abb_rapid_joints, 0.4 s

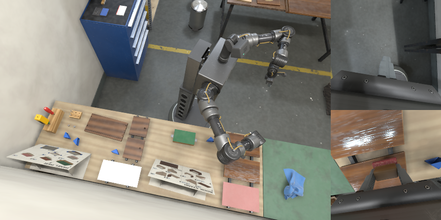R joints 102 50 -114 117 -73 1 45, 454 -343 111, 0 1 -100, -94 -35 0, 56. L joints 94 46 -98 133 -84 -21 -3, 467 280 142, 34 0 -94, 0 -100 0, 0. Torso joints 735. Base. Camera 125 -886 1518, -19 35 -92, 86 51 1
T_ROB_R: MoveAbsJ [102.2,49.9,-114.2,116.7,-73.1,0.7,44.9], vmax, fine, tool0;
T_ROB_R: g_MoveTo 55.6;
T_ROB_L: MoveAbsJ [94.4,46.1,-97.7,133.4,-83.5,-20.9,-3.1], vmax, fine, tool0;
T_ROB_L: g_MoveTo 0.0;
Set_torso [734.9];
Set_base [0.0,0.0,0.0];

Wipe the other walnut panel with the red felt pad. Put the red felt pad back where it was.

T_ROB_R: MoveAbsJ [106.6,52.8,-117.9,104.5,-73.4,5.9,29.8], vmax, fine, tool0;
T_ROB_R: g_MoveTo 47.0;
T_ROB_L: MoveAbsJ [94.8,46.1,-97.5,133.7,-83.8,-20.3,-2.8], vmax, fine, tool0;
T_ROB_L: g_MoveTo 0.2;
Set_torso [731.5];
